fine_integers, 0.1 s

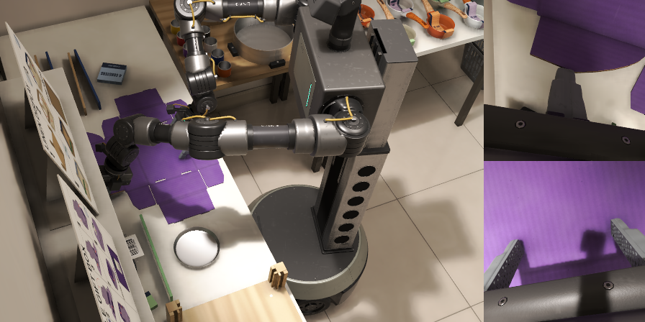R 512 -59 18, 45 13 -88, 27 -96 0, 106. L 752 175 73, 36 11 -92, -89 -26 -38, 0. Base. Camera 580 1294 1675, -13 -60 -79, -99 14 6
51160,-5905,1782,-29585,-4074,-7372,10580,75205,17483,7280,-22513,16803,-3289,0,0,0,0

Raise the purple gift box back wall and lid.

51168,-5898,378,-29664,-4176,-7078,10600,75323,18013,6556,-22864,17025,-3612,23,0,0,0
